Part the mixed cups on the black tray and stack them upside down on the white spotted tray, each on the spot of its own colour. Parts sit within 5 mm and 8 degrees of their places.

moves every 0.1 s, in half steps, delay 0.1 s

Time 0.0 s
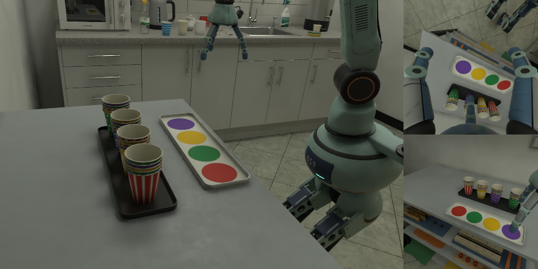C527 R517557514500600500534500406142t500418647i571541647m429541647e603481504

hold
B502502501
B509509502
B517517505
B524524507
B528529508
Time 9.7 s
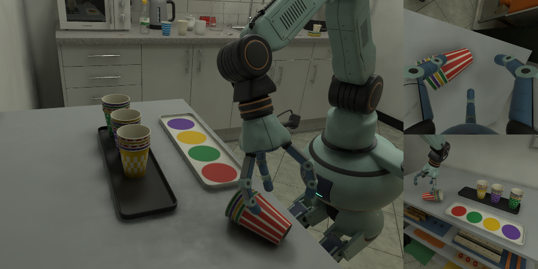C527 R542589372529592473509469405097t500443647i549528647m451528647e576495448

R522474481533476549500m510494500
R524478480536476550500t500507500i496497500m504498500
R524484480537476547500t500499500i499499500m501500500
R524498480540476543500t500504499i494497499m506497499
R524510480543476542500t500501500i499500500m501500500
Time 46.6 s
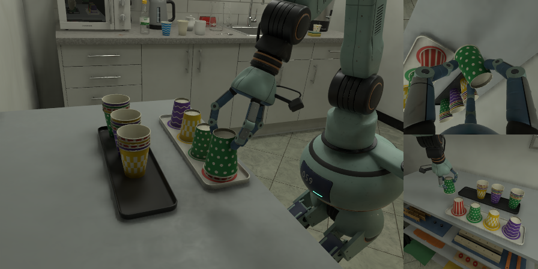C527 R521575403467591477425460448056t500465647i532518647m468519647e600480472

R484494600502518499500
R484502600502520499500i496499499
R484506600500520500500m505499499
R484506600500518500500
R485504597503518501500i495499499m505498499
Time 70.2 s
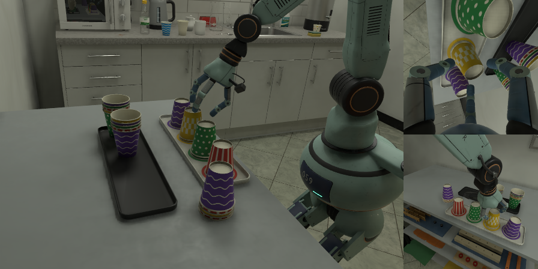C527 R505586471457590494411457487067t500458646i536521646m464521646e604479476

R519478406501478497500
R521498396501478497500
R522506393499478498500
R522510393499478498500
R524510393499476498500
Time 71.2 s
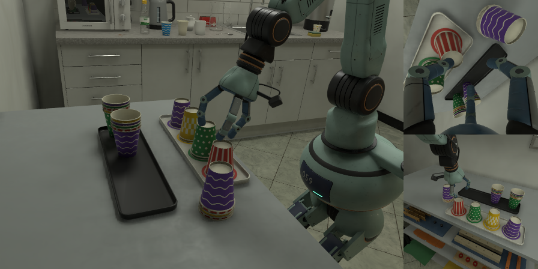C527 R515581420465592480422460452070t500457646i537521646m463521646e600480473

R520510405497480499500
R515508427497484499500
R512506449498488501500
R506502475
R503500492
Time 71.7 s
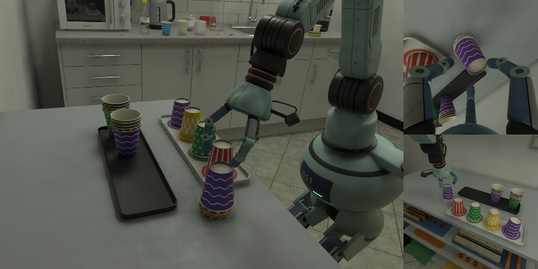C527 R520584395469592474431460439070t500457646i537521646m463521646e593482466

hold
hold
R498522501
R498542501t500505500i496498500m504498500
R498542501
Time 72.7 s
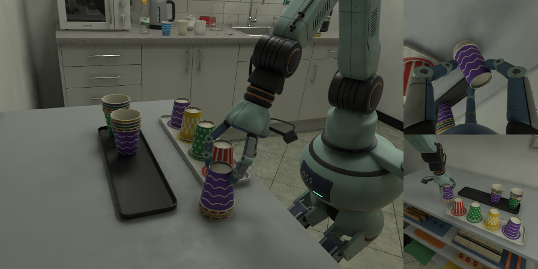C527 R520592394469591473432459439059t500464646i533519646m467519647e590484462

hold
hold
R500476500i497499500
R500448500
R502420499500508500500i497499500
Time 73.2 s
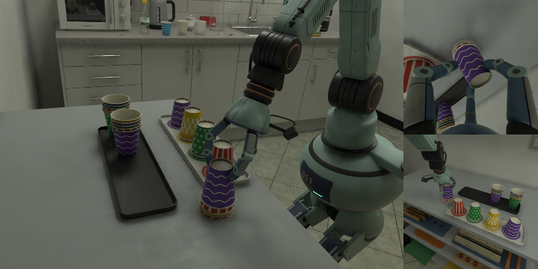C527 R520589394470591473432460439056t500465646i532518646m468518646e590484463

R501402502502516499500
R495402522501520497500
R487418550501520497500
R480450577501520497500
R473480596502522499500
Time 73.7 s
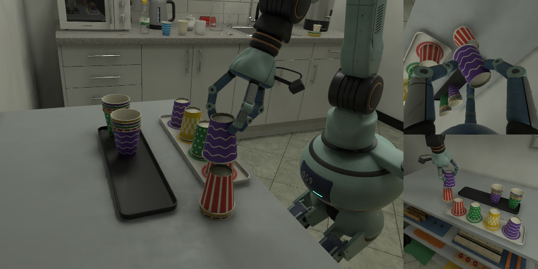C527 R519566402467592478423461450056t500465646i532518646m468518646e599480471

R472500603502522499500
R473506605502522499500
R474508606502524499500
R472508607502524499500
R471508605503522501500
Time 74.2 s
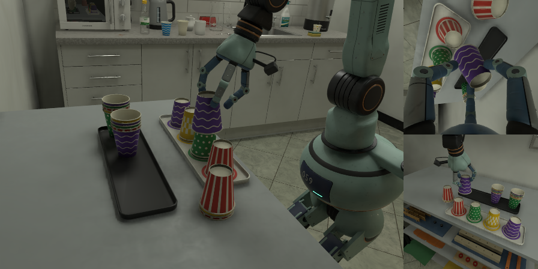C527 R512566430465592485414462467055t500465646i532517646m468518646e607478477

R471508605503522501500
R473508605503522501500
R473510605503522501500
R471510605503524501500
R470508608503524501500
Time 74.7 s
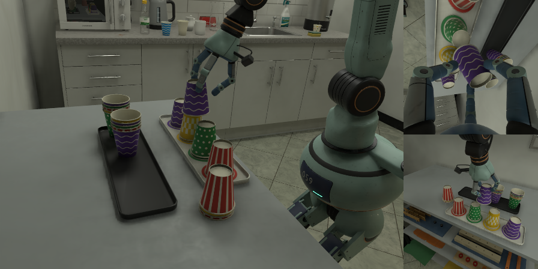C527 R505568459462592493409462485055t500465646i532517646m468518646e609478477

R471508605501522502500
R471508605502522504500
R472510603502522504500
R473514596502522504500
R480518573503516501500
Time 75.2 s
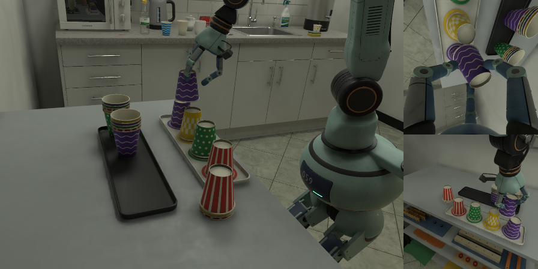C527 R497570488460592501408460504055t500465646i532517646m468518646e604479475

R488518545503510501500
R493512523501506502500
hold
hold
hold
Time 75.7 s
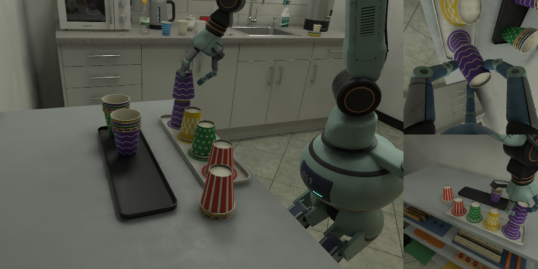C527 R495573497460591504409459510055t500465646i532517646m469518646e599480476

R499524498
R499548498501500502500
R497564499499500503500
R499572498499500503500
R500566500499500503500
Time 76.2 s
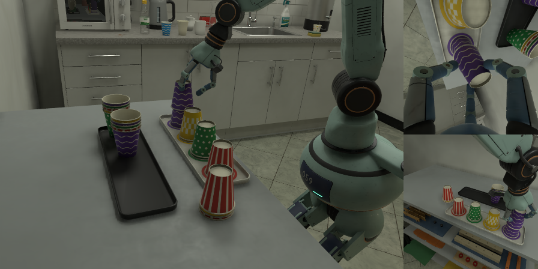C527 R495581496459591504410458510055t500465646i532517646m469518646e595480477

R500554500
R500538500
R500526500
R500512500t500498501i499500500m501500500
Rt500495501i502502500m497502500
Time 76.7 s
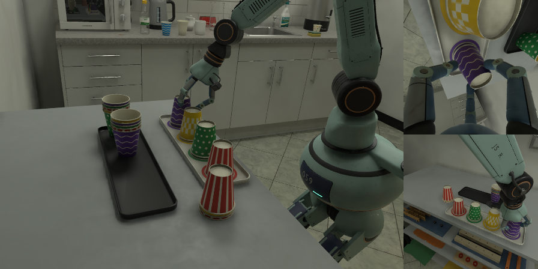C527 R495594496458590504410457511055t500465646i532518646m469517646e588483478

Rt500493501i504503500m496503501
Ri504503500m496503500
hold
Ri501501500
hold
hold
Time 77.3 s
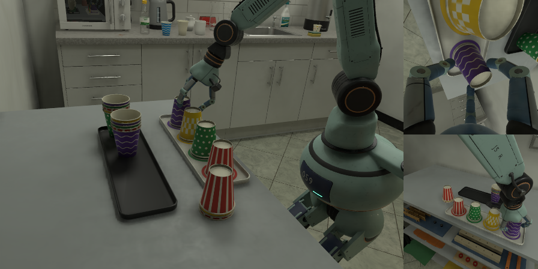C527 R495595496458590504410457511067t500458647i536521646m464521646e587483478

R500476500500494500500
R502450495501490497500
R508430474501484497500
R513428450501480497500t500498500i502501500m499501500
R521446425501478497500
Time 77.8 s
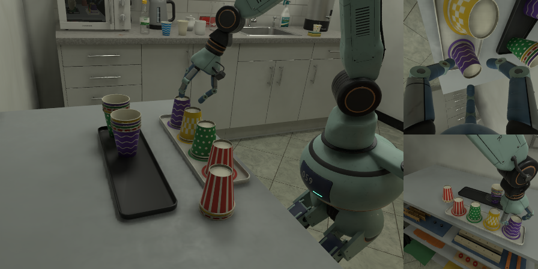C527 R496584492458591500409458502068t500458647i536521646m464521646e593481477

R526478407501478497500i501501500
R528496397501476497500
R527504395500476496500
R526506394498478496500
R528508393499478498500
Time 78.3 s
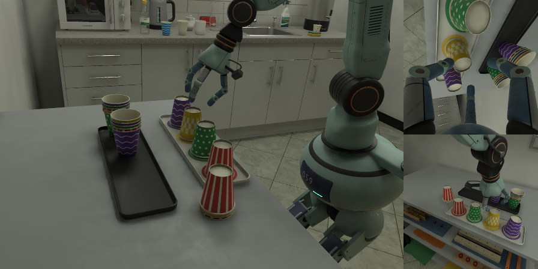C527 R502579466462592493410461482070t500456647i537522646m463522646e603479475

R529508395497476499500
R529508395497476499500
R527506395497476499500
R528506393497476499500
R528508393497478499500
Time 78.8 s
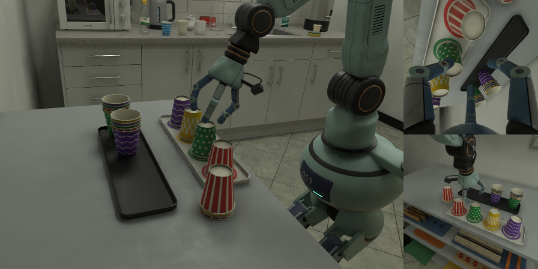C527 R510581437464592485415461463070t500456647i537522646m463522646e603479475

R526508394498478501500
R526508394498476501500
R527508395498476501500
R526508398498478501500
R525512405496480500500
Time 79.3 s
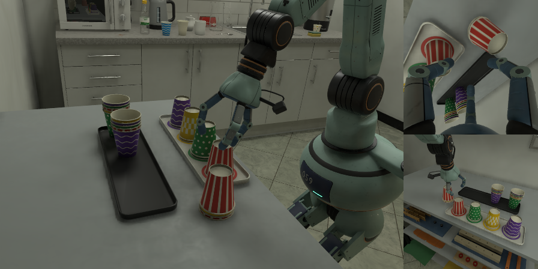C527 R517583409467592478425461446070t500456647i537522646m463522646e597480471

R520516427496484500500
R512518453498488501500
R505512478
hold
hold
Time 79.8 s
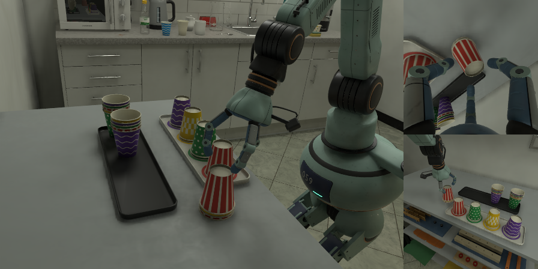C527 R520586394469592474432460439070t500456647i537522646m463522646e592483465

hold
hold
R503520501
R503538501t500505500i496497500m504498500
R501540502500498500500
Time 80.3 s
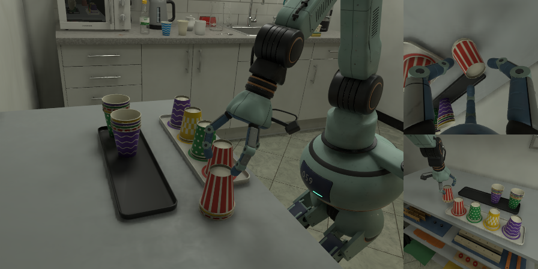C527 R521589394470591473431460439070t500456647i537522646m463522646e592483464

R501530502t500505500
R501516502t500505500i496498500m504498500
Rt500501500i499499500m501499500
Rt500504499i495497499m504497499
Ri496498499
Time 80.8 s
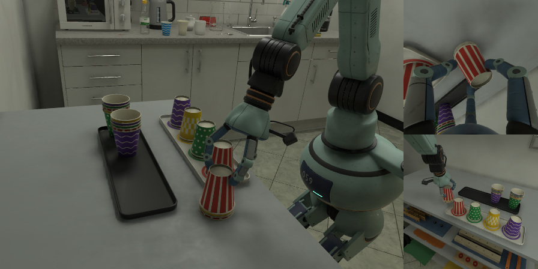C527 R521594395470591473432459439059t500463647i533519646m467519646e589484462

R500498500t500503499i495498499m504498499
R500478500t500502500
R500452500500502500500m504499500
R502422499500506500500
R502402504500510500500
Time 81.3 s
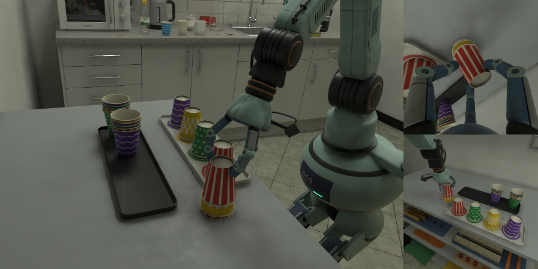C527 R521589395470591473432460439055t500467646i531517646m468518646e591483464

R504406529500512500500t500498501i499500501m502500501
R506426557500512500500
R507464583500514500500
R510500599502514499500i498500500m503500500
R509518601502514499500i497500500
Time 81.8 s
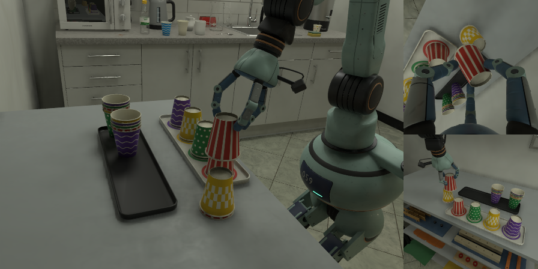C527 R522569406467591476426459447056t500465647i532518647m468518647e603479476

R508522595500512500500m503500499
R507518574500510500500i497500499
R505512548502508499500i497499499
R502506523i496499499m503500499
R500502509
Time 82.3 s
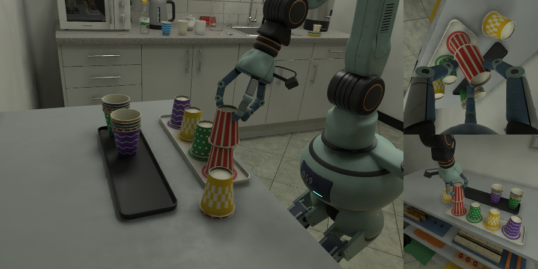C527 R524573428465591479421459455055t500465647i532518647m469518647e614477482

hold
hold
hold
R501522497i496499499
R501544497
R499562498
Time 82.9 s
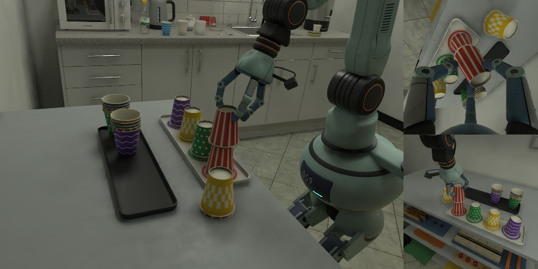C527 R525575429465591480420460455055t500465647i531518647m469518647e613477481

R500568500499500503500m504500500
R500564500
R501552502i496500499
R501536502m504499499
R500524500t500494500i501503499m499502499
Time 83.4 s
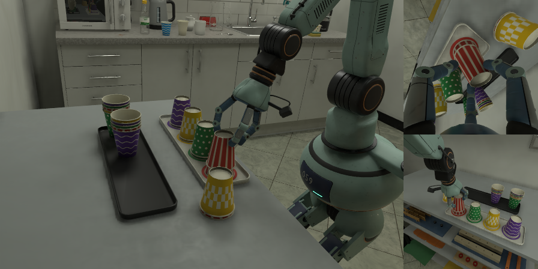C527 R524591429464591480421459455054t500465647i531517647m469518647e605478477

R500514500t500493500i503503499m497503499
Ri504503499m496503499
Rm496503500
Ri503501500m497501500
Ri502500501
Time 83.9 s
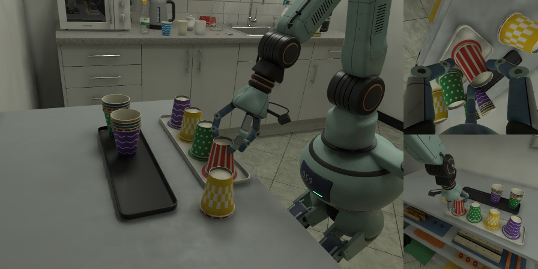C527 R525594429464591480421459455065t500458647i534521646m466521646e603479475

hold
hold
R501478497500496500500m500499500
R499454489499494498500
R497438464499490498500
R492438435500486500500t500498500i501500500m499501501
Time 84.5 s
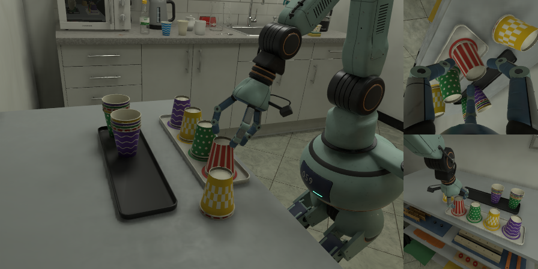C527 R524588427465591479422459453068t500458647i537521647m464521646e606478477

R490462410502484499500
R488490398502486499500m499501500
R488510396500486500500
R490520406497486499500
R493526433497488499500
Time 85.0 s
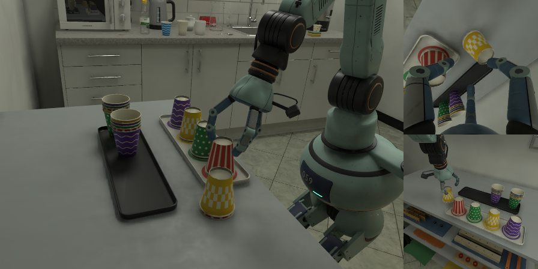C527 R521583402468592475429460442070t500456647i537521647m463522646e598480471

R497528464498492501500
R500518487
R501506497
hold
hold
hold
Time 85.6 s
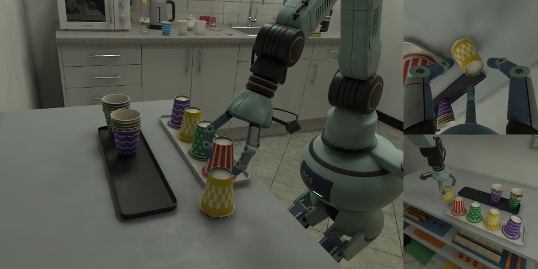C527 R521587395470591473432459439070t500456647i537521647m463522646e592483465

R500522500
R501542502t500505500i496498500m504497500
R498542501
R500530500t500505500i496498500
R501518502t500505500i496498500m504498500
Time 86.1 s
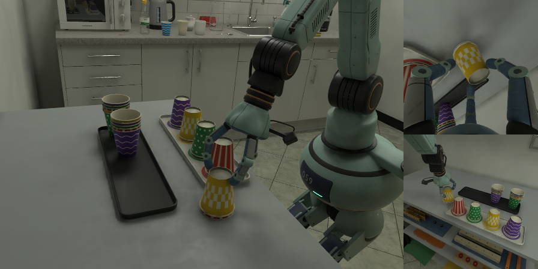C527 R521594395470591473432459439064t500460647i535520647m465520646e589484462

Rt500503499
R500500500t500504499i495497499m505497499
Rt500504499i495497499m505497499
R500496500
R500478500
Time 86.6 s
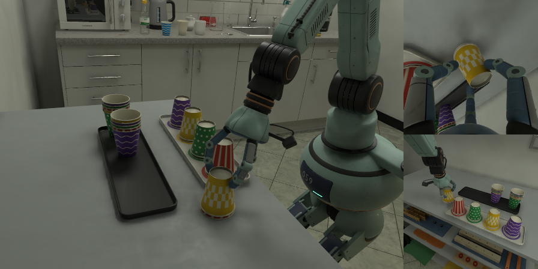C527 R521596395470591473432459439055t500466646i532518646m468517646e589485461

R500452500t500498500i498500500m502501500
R502424499499508498500i498501500
R502406504501514497500
R495408527502518499500t500499501i497501500
R487424554502520499500m503500500
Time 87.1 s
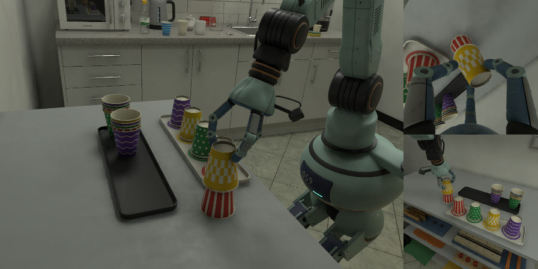C527 R521580395469592475428460443056t500465646i532518647m468518647e594482467

R482454581501522497500i497500500
R479480598501522497500
R477496605502522499500i496499500m504499500
R479500604503522501500
R479500604503522501500i496499499
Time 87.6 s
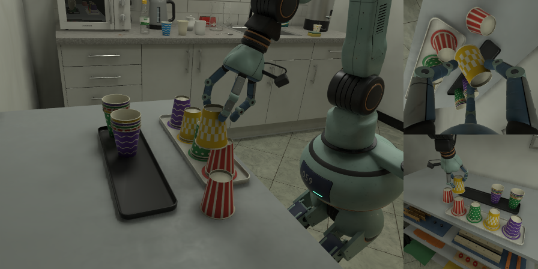C527 R516569420465592482417461460056t500465647i532518647m468518647e604478476

R476500607502522499500
R476500606502522499500
R477500605503522501500i496499499m504499499
R476500606501522502500
R476502606501522502500i496499499m505499499
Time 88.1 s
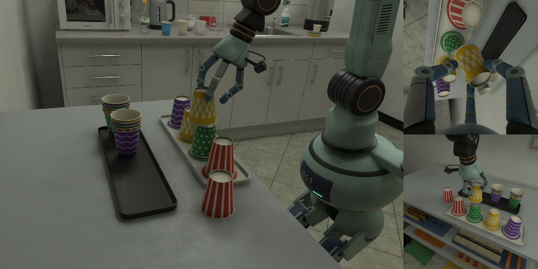C527 R511569446463592489411461475055t500465647i531518647m468518647e611477478

R477504603503522501500
R480506595503520503500m505499499
R484512571502516504500
R490516546501510502500
R495510522m505500499
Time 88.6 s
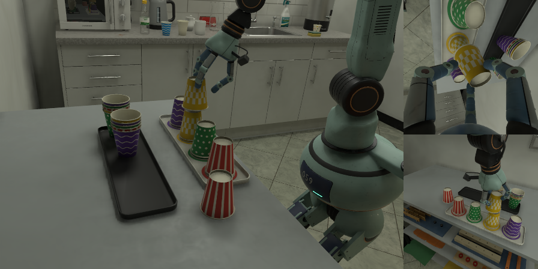C527 R505570473460591496409459492055t500465647i531518647m469517647e611478476

R499504507502502499500i496499499m505500498
hold
Ri495499499
hold
R499508498
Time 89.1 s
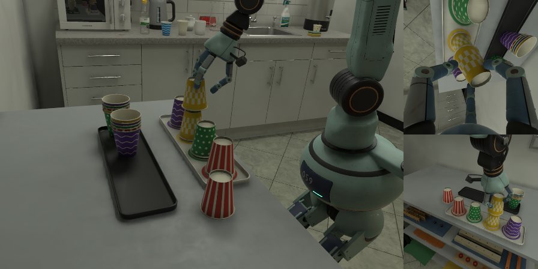C527 R505571474460592497409460493054t500465647i531517647m470518646e610478476

R501528497499500503500
R501550497m504499500
R501564497497500503500m503499500
R501568497497500503500
R502560499
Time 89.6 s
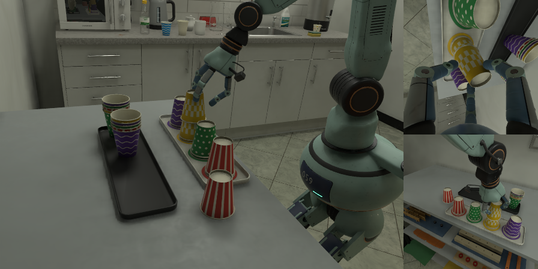C527 R505583474458591496409458494054t500465647i530517647m470518646e606478476

R500548500
R500534500i496500499
R503522501t500493500i502504499m497503500
Ri503504499m497504500
Ri503504499m496504500
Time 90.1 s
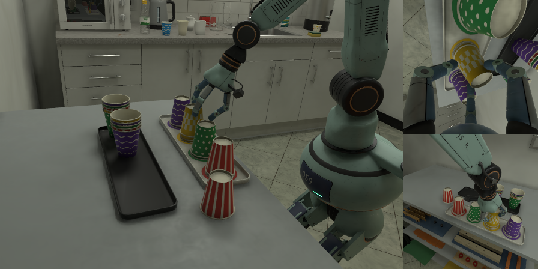C527 R505593474457590496410457494059t500461647i532519646m468519647e599479475

Ri503502500
Ri503500501m498500500
hold
Rm499499500
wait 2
R500478496500496500500
R502454490502490499500
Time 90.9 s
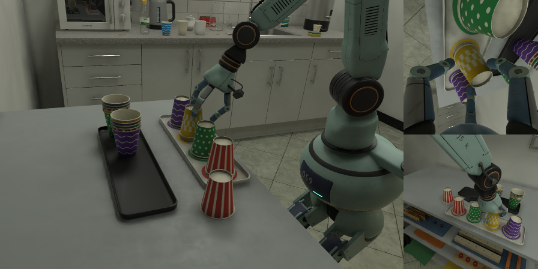C527 R505593474458590496410457494067t500458647i536521647m464521647e599480475

R507438466502484499500
R512436440501480497500t500499500i502501500m498501500
R518458415501478497500
R521486401501478497500
R523500395501478497500
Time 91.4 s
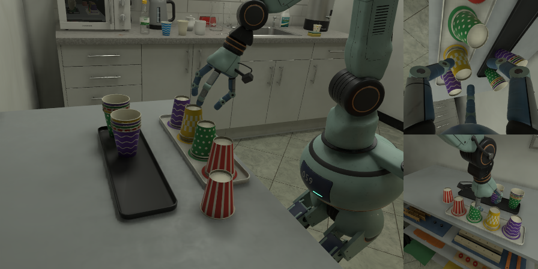C527 R508579461460591491411459480069t500457647i537522647m463521647e608478476

R522504393499478498500
R523506391499476498500
R522508393499476498500
R523508391497476499500
R523506391497478499500
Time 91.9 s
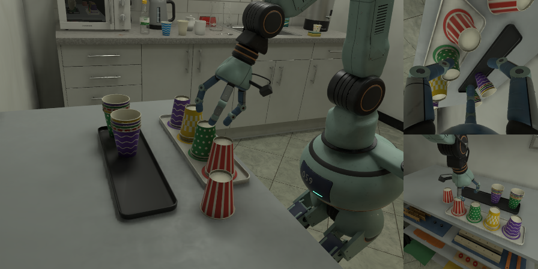C527 R513580432464592484417460461070t500457647i538522647m462522647e604478476

R524508393497478499500
R522510393498476501500
R520520399498476501500
R518530410497480499500
R512538440497484499500
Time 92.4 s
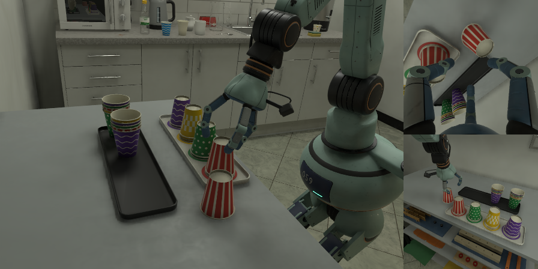C527 R519582404467592477427460445070t500457647i538522647m462522647e596481469

R506536471498488501500
R504524489
hold
hold
hold
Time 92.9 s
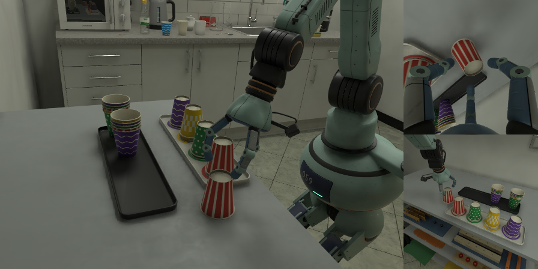C527 R521589395469591473432459439070t500457647i538522647m462522647e591483464

R499522503
R499544503t500505500i496497500m504498500
R501546502
R500534500t500505500i496497500m504498500
R500518500t500504500i496497500m504497500
